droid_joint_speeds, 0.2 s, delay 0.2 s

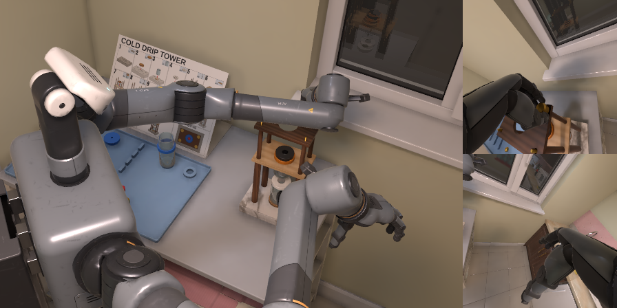R joints 79 94 -65 133 75 -69 64, 542 -224 1338, 0 0 -100, 100 0 0, 96, tips 17 -13 122, 29 106 123, 6 107 125, -18 107 121. L joints 67 24 -52 48 29 -101 106, 733 253 1160, 0 1 -100, -19 -98 -1, 19, tips 17 -29 124, 25 -65 125, 6 -64 125, -13 -40 67. Torso joints 867. Base. Camera -14 -780 2315, 30 62 -72, 91 -40 3

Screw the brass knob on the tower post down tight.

[-0.01, 0.01, -0.01, -0.02, 0.00, 0.02, -0.02, 0.00, 0.000, 0.000, 0.000, 0.000, 0.000, 0.000, 0.000, 0.000, 0.000, 0.000, 0.000, 0.000, -0.45, 0.64, 0.12, 0.98, 0.16, 0.93, -1.43, 0.98, 0.000, 0.000, 0.000, 0.000, 0.007, -0.004, 0.000, 0.006, 0.002, 0.000, 0.000, -0.013, 0.000, 0.000, 0.000, 0.00]
